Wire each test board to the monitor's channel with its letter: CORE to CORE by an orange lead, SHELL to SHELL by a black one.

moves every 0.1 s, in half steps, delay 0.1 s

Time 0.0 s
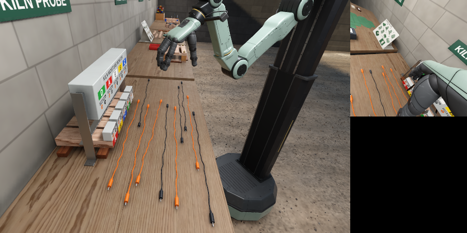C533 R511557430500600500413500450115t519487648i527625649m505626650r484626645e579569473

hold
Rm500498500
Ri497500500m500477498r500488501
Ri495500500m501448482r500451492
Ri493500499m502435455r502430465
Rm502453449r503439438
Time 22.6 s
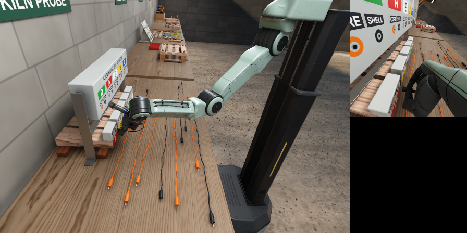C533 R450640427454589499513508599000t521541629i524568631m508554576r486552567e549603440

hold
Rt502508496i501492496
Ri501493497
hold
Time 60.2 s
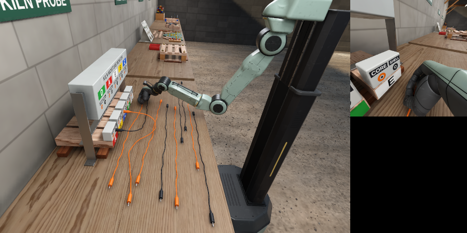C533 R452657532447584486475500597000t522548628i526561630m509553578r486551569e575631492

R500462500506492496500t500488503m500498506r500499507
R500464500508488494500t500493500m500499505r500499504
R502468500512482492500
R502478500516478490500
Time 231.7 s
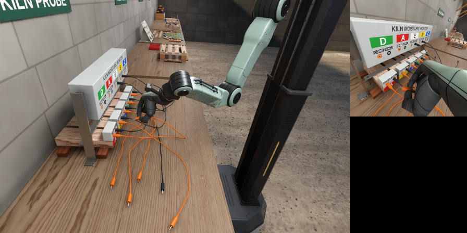C533 R471613417459589482466503594000t523541629i525567631m508554576r487551567e572596452

R440464566500532500500t501506498i501494497
R442464569500532500500t501505498i501495497
R446466569500532502500i501494497
R450474561500528502500i501495498
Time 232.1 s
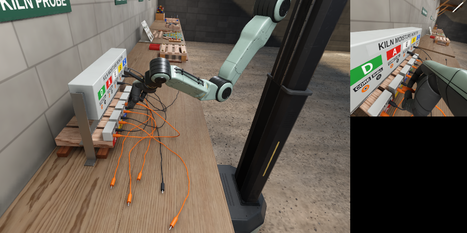C533 R458606432455589492489503599001t523541629i525568631m508554576r487551567e559589450

R453482551500522500500
R459494533500514500500i501495497
R468504517500508500500t501505498
R480508507500504502500
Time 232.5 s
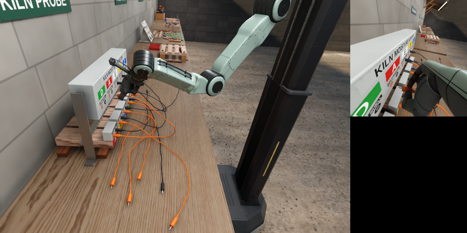C533 R448603442455589498504504600001t523541629i525568631m508554576r487551567e549583450

R488506502
R494504500
R498500500
hold
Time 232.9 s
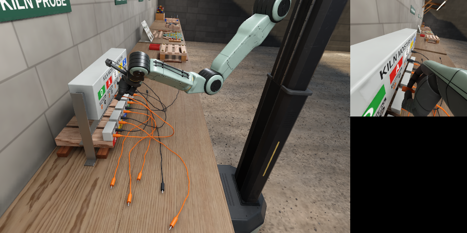C533 R445604443454589499505504600001t523541629i525568631m508554576r487551567e547581450

hold
hold
hold
hold
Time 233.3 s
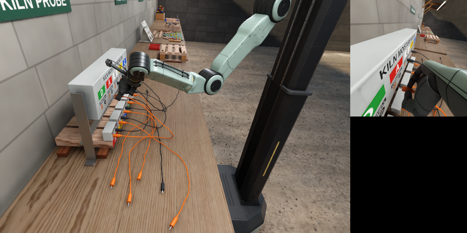C533 R446604443454589499505504600001t523541629i525568631m508554576r487551567e547581450

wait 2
R496498500
R492498500502502502500t501506497i501494497
R490498500t501507497i501493496
R488500500
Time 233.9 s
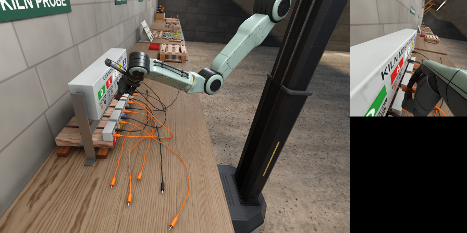C533 R445604443453588500505503600001t523541629i525568631m508554576r487551567e546581450

R488500500
R488500500
hold
hold
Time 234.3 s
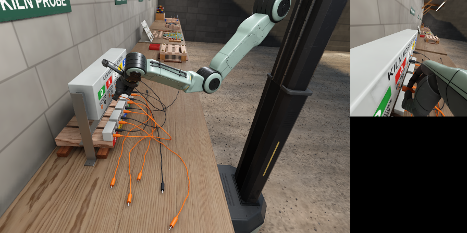C533 R442604443453588500506503600000t523541629i525567631m508554576r487551567e544579450

hold
hold
hold
hold
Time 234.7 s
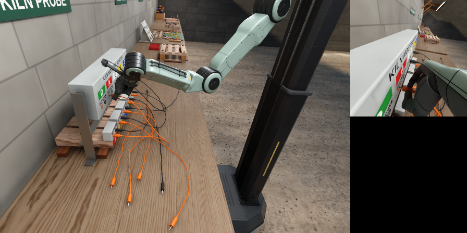C533 R442604443453588500506503600000t522541629i525567631m508554576r487551567e544579450

hold
hold
R498498500t502510496i502491495
R496496500t502512495i502489494
Ri502488494
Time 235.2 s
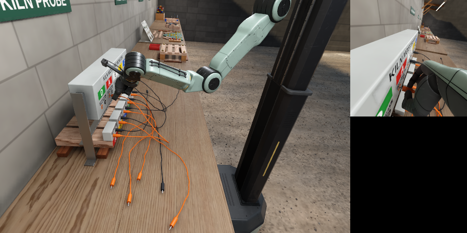C533 R442604443453588500505503600000t523541629i525567631m508554576r487551567e544579449

R496500502t503515493i503486492
Rt503517491i503484490
Rt504520489i504482488
R494500500t504522487i504479486
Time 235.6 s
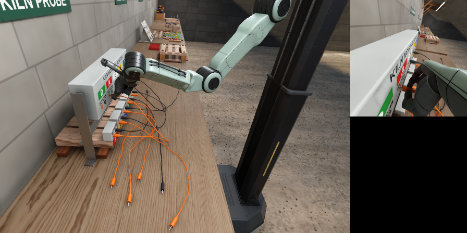C533 R441604443453588500505503600000t523542629i526567631m508554576r487551567e544578449

R492498500t504524486i504477484
R492498500t505525485i505476483
R490500502
hold
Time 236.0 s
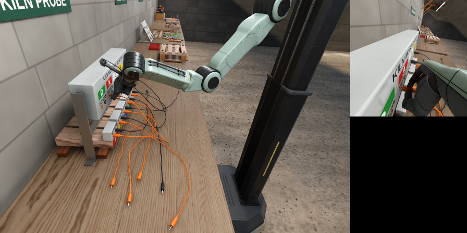C533 R441604443453588500505503600000t522542629i525567631m508554576r487551567e543578449

R494498502
hold
hold
Rt503513494i503487493
R492498502t499500500i500499500
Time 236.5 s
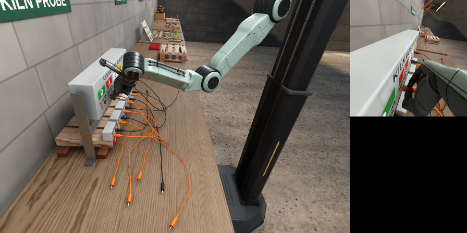C533 R440604443453588500505503600000t522542629i525567631m508554576r487551567e543578449

R492500500t500499500i499500500
R496502498i497501500
R510504498t501499500
R524506501t501505499i501496498m500499514r500497512
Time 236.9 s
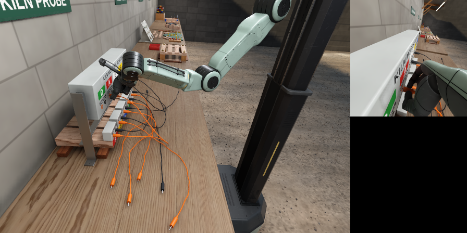C533 R440604443453588500506503600002t522540629i524568631m508554576r487551567e543577449

R530506501t501513494i502488493m500498511r500497510
R528506501t502520490i504482489m500500504r500499504
R516506500t502522487i504480487m500500496r500500497
R504502500t503519490i504484490
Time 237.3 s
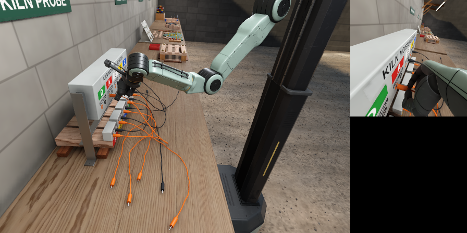C533 R445605443453588500505503600000t522544628i525564629m508552586r487549576e547581450

Rt503519489i504483490m500500496r500501497
R500496498t502515492i503487492m500500496r500501497
R494496500t501511494i502490495r500501497
R488496500t501509496i501492496m500500497r500501497
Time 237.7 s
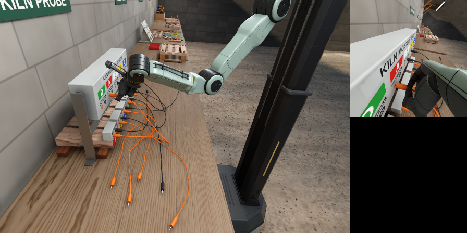C533 R445605443453588500506503600000t522545628i525564629m508553580r487550571e547581450

R484496498t502511495i502490495m500501497r500501497
R482500498t503513493i503487493
R480500497t503516492i503485492m500501499r500501499
R478500497t504518490i504483490
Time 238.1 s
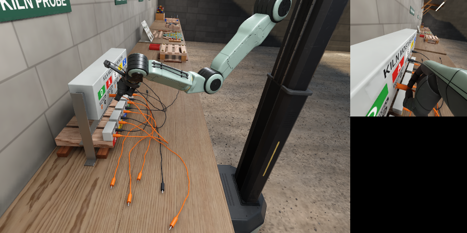C533 R444605443453588500506503600000t521545628i525565630m508553576r487551568e546580450

R476500497t504519489i504482488
R474498497t505520489i504480488
R474498497
R474498497
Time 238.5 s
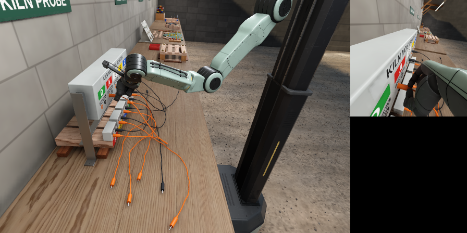C533 R443605442453588501506503600000t520546627i525565630m508554576r487551568e544579449

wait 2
R480498497t505517490i504483489m500500501r500500501
R486500498t503507495i501494495m500499506r500498505
R494500500t502494501i499507500m500499510r500497509
R500498500t502490502i498511501m499500508r500500508
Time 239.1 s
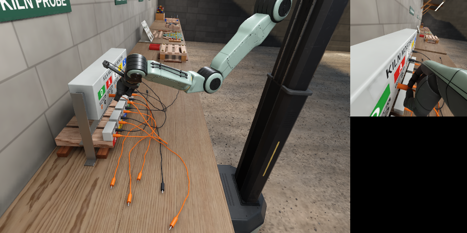C533 R443605442453588501506503600000t520546627i525565629m508553578r487551569e545579449

R502494500t502489503i498512502m499500506r500499507
R506492502t501493501m500499504r500499504
R508490502t500498500i500502500m500500504
R510490502i500499500
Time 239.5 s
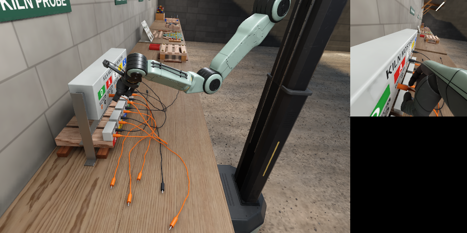C533 R443604442453588500506503600011t522535629i523578631m508552587r487549579e546580450

R516490508500502500500
R522490519500504500500
R533494539500508500500
R542498559500512502500i500501500
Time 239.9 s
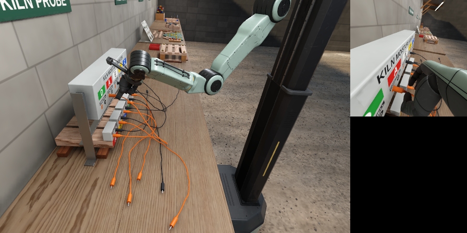C533 R447602444453588501507503600010t522535629i523577631m508553589r487548579e548582451

R548506575502514502500
R550514583502516502500
R550516585502516504500
R548518587502516504500
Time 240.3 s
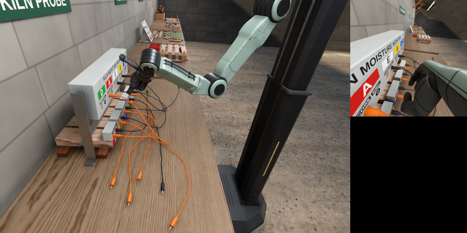C533 R457603460452587506517503599011t522536629i523578631m508553590r487548579e555589458

R546518589502516502500
R546518589502518502500
R544518589502520502500
R544520589502520502500
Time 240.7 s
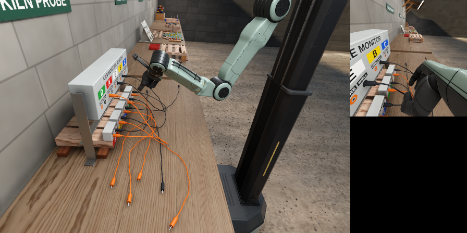C533 R468607480450586512529503596011t522536629i523578631m508553590r487548579e564596467

R542520589502520500500
R542520589502520500500
R540520589502522500500
R538522589500522498500
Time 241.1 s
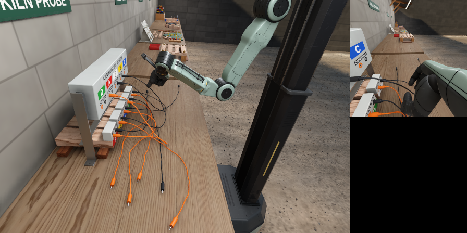C533 R477611500452585520542503590011t522536629i523578631m508553590r487548579e572600475

R536522589500524496500
R536522589500524496500
R536524587500524496500
R536524587500526496500
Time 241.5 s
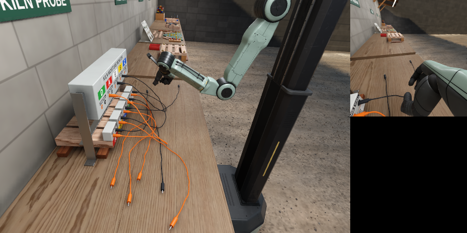C533 R486616521457586527558502582011t522536629i523578631m508553590r487548579e575601481

R536524589500526496500
R536526589500526496500
R536528587500526498500
R536528587500524498500
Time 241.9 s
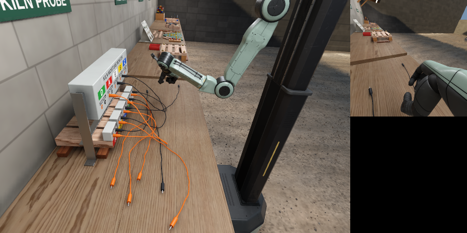C533 R494622541466588534572501569011t522536629i523578631m508553590r487548579e575601486

R536528585502522498500
R536530585502524500500
R536532585502524500500
R538532585502522498500
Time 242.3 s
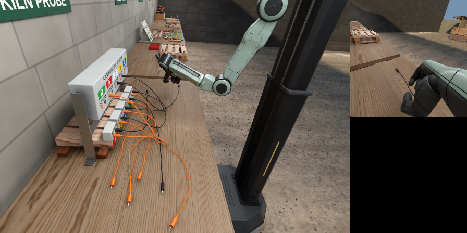C533 R503629560473588540584501555011t522536629i523578631m508553590r487548579e574601492

R538532585502524498500
R538534583502524500500
R540536581502524500500
R540536579502524500500
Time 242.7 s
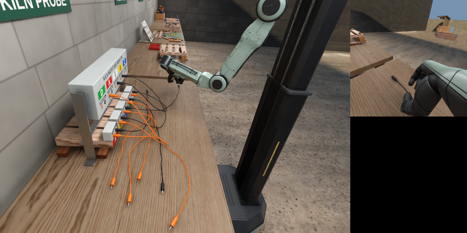C533 R512636579481588544592500539011t522536629i523578631m508553590r487548579e571599500

R536534571500522500500
R530528561500518500500
R523520543502512500500
R513512524502508500500
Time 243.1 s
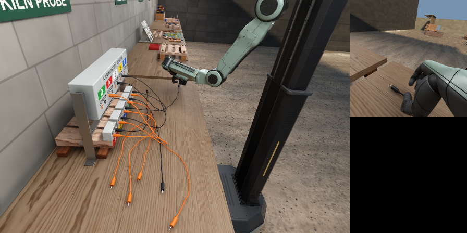C533 R520644595489588547597500523011t522536629i523578631m508553590r487548579e568595509

R508504510
hold
hold
R498500500
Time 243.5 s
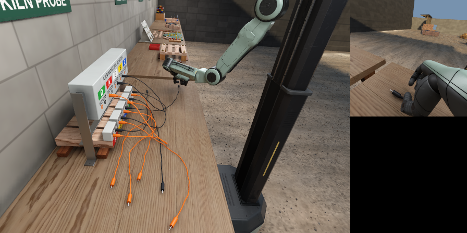C533 R523646599491587548598500519011t522536629i523578631m508553590r487548579e567594511

hold
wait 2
R498510508500506500500
R495520520500512500500
R493526526500516500500
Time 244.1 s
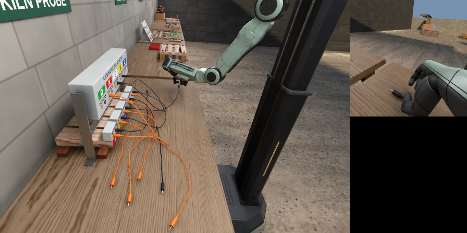C533 R522646600492587548598500518011t522536629i523578631m508553590r487548579e566593512

R493530528498516500500
R493530528498516500500
R493530524500514500500
R496530516500510500500i500498500
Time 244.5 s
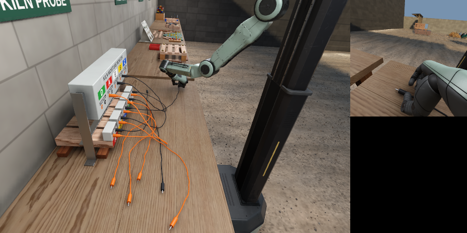C533 R521653606498587548600499506011t522536629i523578631m508553590r487548579e557585521

R500526508498506502500t500504500i500495500
R500516502
R500508498t500504500i501494500
R502504498i501494500
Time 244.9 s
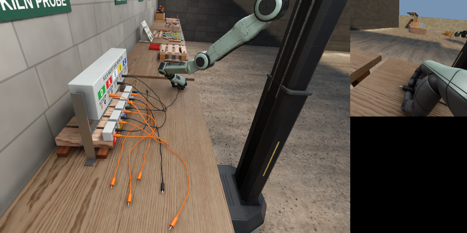C533 R520658608500587548600500500006t522538629i524574631m508553590r487548579e551578526

hold
Rt499501500i500494500
Rt499499499i500498498
Rt500505497i501493496m500500497r500501498
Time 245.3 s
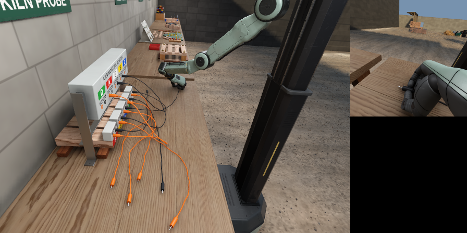C533 R520658608499588548600500500002t523540629i524569631m508553590r487548579e551578526

Rt501510495i502490494m500500496r500500496
Rt501512495i502489494
Rt501513495i502488494m500500496r500500497
R502500498t501512495i502489495m500500496r500500497
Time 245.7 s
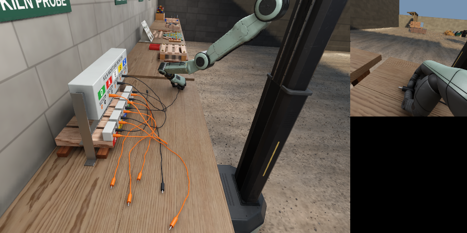C533 R520659608499588548600500500000t523540627i525567630m508553586r487548576e551578526

R502496500t501511496i502490496m500500496r500500497
R500484498m500500496r500501497
R498470498500498500500t501508496i502493496m500500496r500501497
R494460492498492500500t501506497i501495497r500501497
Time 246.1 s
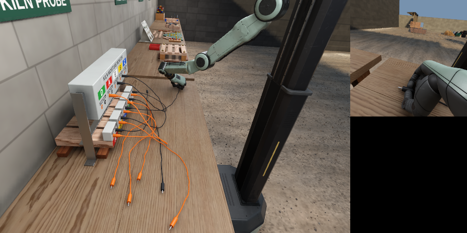C533 R521657608500588548600500500000t523541628i525567631m508553581r487549573e552579526

R490454486498486502500t501507497i501494496m500500497r500501497
R485454478496478504500t501506498i500495497m500501497r500501497
R477454471494472504500t501507497i501493497r500501498
R469454465494468504500i501493496r500502499
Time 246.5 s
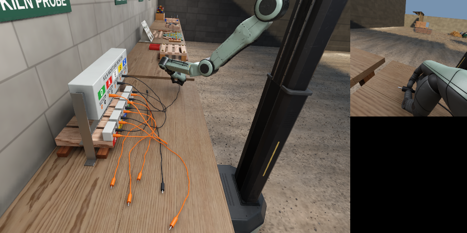C533 R518648605493589545599502511001t523540628i525567631m508553577r487550569e559587519

R461456461496466504500t501509496i501492496
R455458457496466504500t501510496i501491495
R451458453496466504500
R447460451496466502500t502511495i502490495
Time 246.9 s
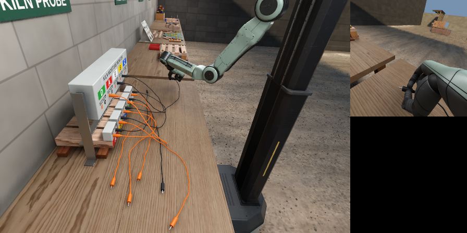C533 R509638596480590538593506535001t522541628i525567631m508554576r487552568e564592511

R443458448496466502500
R439458444496466502500t502509496i502491496
R437460442498464502500t501508497i501492497
R438460440498464504500t501509496i501491496
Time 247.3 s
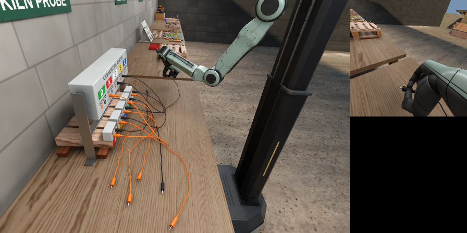C533 R496628584470591529581509558001t523541628i525567631m508554576r487552568e564594505

R436460438498466504500t501510496i501490495
R436460438500466502500t501509496i502491495
R436460436502466502500t501508497i501492496
R438462434502466502500t502509496i502491495
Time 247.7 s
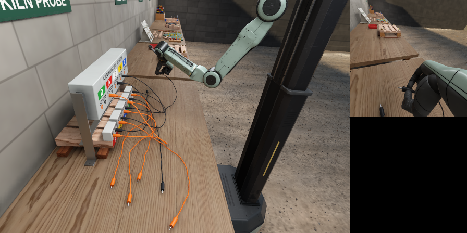C533 R482619570462590519562510577001t523541629i525567631m508554576r487552568e562594501

R440464434502468502500i501492496
R440464434502468502500t501507497i501493496
R440464432504466502500t501505498i501495497r500500499
R442464428504466502500
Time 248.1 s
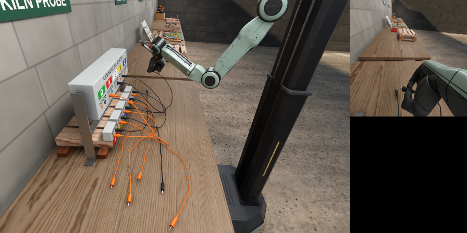C533 R468611555457590511541509591001t523540629i525567631m508554576r487552568e558593496

R442464426504464502500
R444470433506468502500
R448480441506472502500t501506498
R453490457504478502500t501507497i501493496
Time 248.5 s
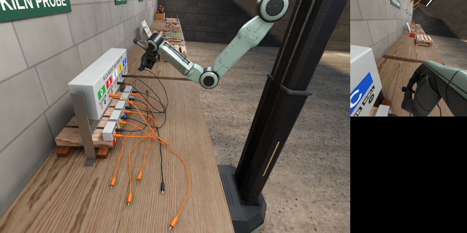C533 R455604539455589503516505599001t523540629i525567631m508554576r487552567e555592492

R461500473502488502500t501506498i501494497
R472506487500494500500t501507497
R482508496t501505498i501495498
R490506500
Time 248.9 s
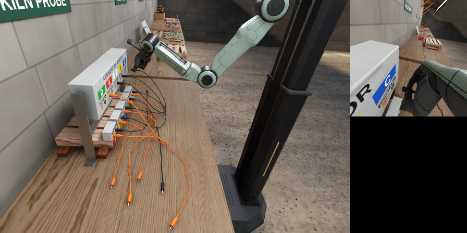C533 R446603532455589500505503600001t523540629i525567631m508554576r487552567e551590490

R498502502500500502500i501495497
hold
hold
hold
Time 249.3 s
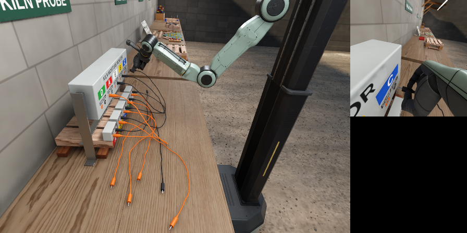C533 R445604532454589500505503600001t523540629i525567631m508554576r487552567e551590490

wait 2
R496498498t501506498i501494497r500500501
R492498498500502502500t501507497i501493496
R490498500
R488500500
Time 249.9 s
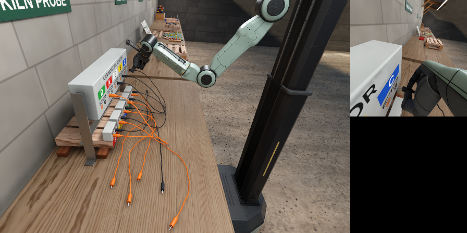C533 R444604532453588500506503600001t523540629i525567631m508554576r487552567e550589490

R488500500
R490500500
R494498500
hold
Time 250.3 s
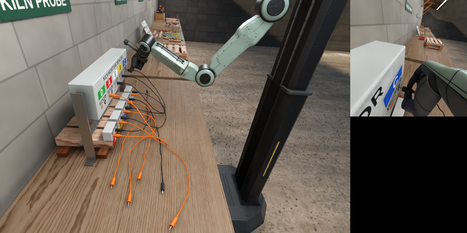C533 R441604532453588500506503600001t523540629i525567631m508554576r487552568e548588490

Rt502509497i502492496
Rt501508497i501493496r500500499
hold
Rt502509496i502491495
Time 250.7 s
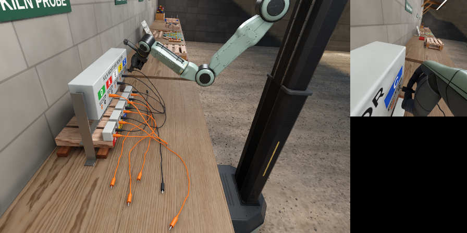C533 R441603532453588500506503600001t523541629i525567631m508554576r487552568e548588490

hold
Rt502514493i503487492r500500501
R496500498t503517491i503484490
Rt503519490i502481488
